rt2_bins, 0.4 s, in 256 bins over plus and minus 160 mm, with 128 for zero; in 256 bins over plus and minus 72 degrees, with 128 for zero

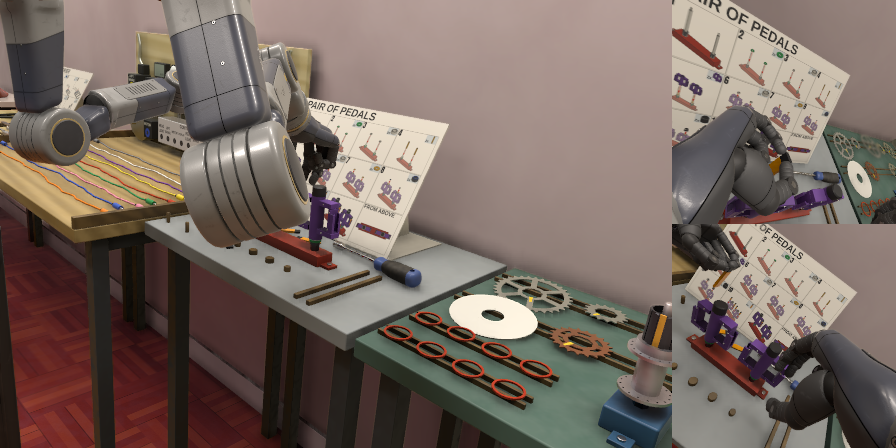R 380 -108 174, 18 17 -97, 97 15 21, 34, tips 15 22 124, 24 71 125, 6 72 126, -10 41 66, -21 40 59. L 498 68 197, -3 -92 -38, -99 -2 12, 3, tips 18 -33 107, 19 -58 107, 6 -45 63, -10 -43 56, -22 -41 51. Base. Camera -272 -741 390, 73 61 -30, 66 -74 9

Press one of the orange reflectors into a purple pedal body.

0 128 128 128 128 128 128 163 128 128 128 128 128 128 128 128 128 128 128 128 128 128 128 114 148 112 106 119 122 255 128 127 127 127 129 127 128 128 128 128 128 128 128 128 128 128 128 128
